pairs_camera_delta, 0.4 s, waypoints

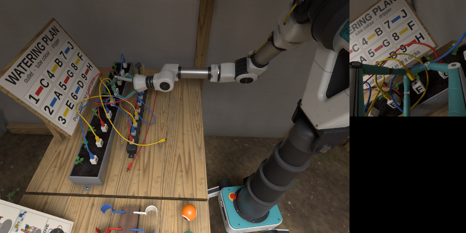R -325 -151 993, -98 3 19, 20 23 95, 8, tips 0 -9 166, 12 8 169, -8 1 166. Base. Camera 786, 1 -66 -76

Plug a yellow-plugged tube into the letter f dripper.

position x=-4 y=+6 z=+6 rotation rx=+0.0 ry=-0.2 rz=+0.3 grip=-8 thumb thumb_x=+0 thumb_y=+3 thumb_z=-1 index index_x=-9 index_y=-6 index_z=-5 middle middle_x=+4 middle_y=+0 middle_z=-1 | base forward=+0 left=+0 turn_left=+0.0
